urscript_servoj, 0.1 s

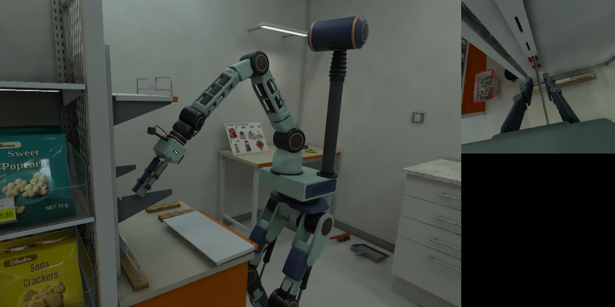R joints 10 28 15 103 141 -13 36, 695 16 283, 64 0 -77, 0 -100 0, 28. Torso joints 369. Base. Camera 972 885 585, -57 -80 -20, -82 57 3
servoj([0.1762, 0.4931, 0.2691, 1.7898, 2.4666, -0.2250, 0.6258])
rq_move(203)
set_torso([0.369])
set_base([0.000, 0.000, 0.0000])

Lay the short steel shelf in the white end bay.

servoj([0.2485, 0.4312, 0.3553, 1.8110, 2.5080, -0.2781, 0.5759])
